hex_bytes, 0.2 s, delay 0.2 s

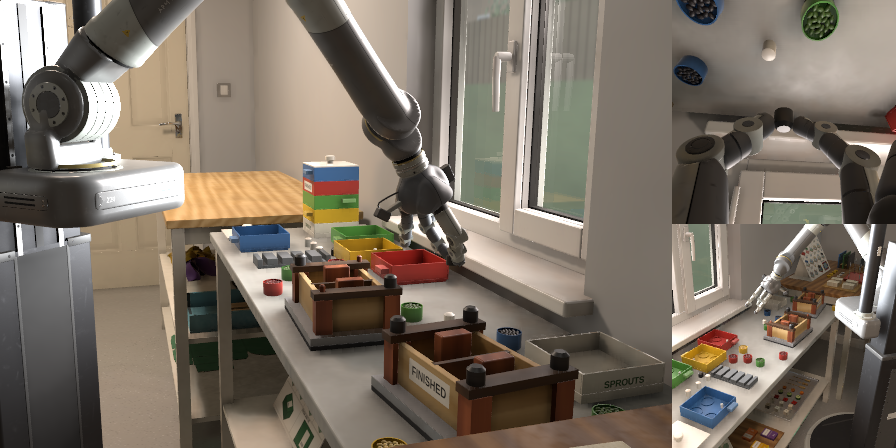R 213 280 1226, 43 89 18, -36 -1 93, 17, tips 0 -22 176, 30 123 158, 0 19 176, -30 127 155. Base. Camera 1176, 0 18 98, 100 0 0

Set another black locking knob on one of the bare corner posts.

91A9926D881E80286AFC7800800800800800800800800800800800800800800800
